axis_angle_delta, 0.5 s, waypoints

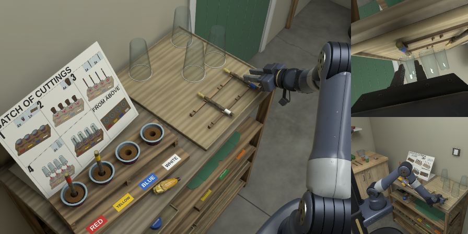R 558 -369 66, 88 7 -47, -8 100 1, 28. Base. Camera 29 550 1139, 43 -44 -79, -71 -71 1

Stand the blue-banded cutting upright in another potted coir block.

position: 2.1 0.1 -4.2; rotation: -0.43 0.54 -0.73 0.7
base: 0.0 0.0 0.0
